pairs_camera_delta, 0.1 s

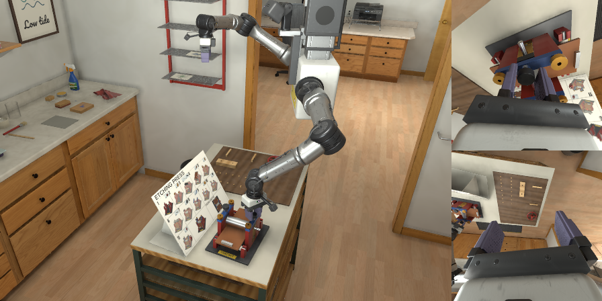R -101 -482 1959, -1 86 50, 5 -50 86, 94. L 115 267 1591, -1 86 50, -83 27 -48, 34. Base. Camera 1195, 1 -86 -50

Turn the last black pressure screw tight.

R: position x=+0 y=+0 z=+0 | L: position x=+0 y=+0 z=+0 rotation rx=+0.1 ry=-9.9 rz=-5.7 | base forward=+0 left=+0 turn_left=+0.0
